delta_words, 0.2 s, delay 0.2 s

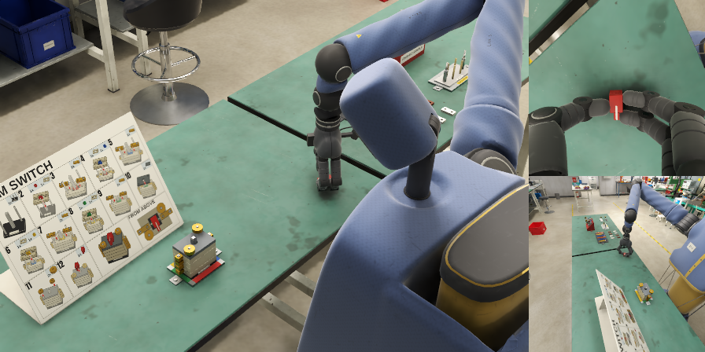R 153 1226 1540, 0 100 0, 14 0 -99, 13, tips 0 -20 158, 15 16 160, -15 14 160. Base. Camera 1236, 0 62 79, 100 0 0

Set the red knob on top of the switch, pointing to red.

R left 2 up 17 near 1 ccw 1 close 13t500509496i500493497m500495497 B500500500
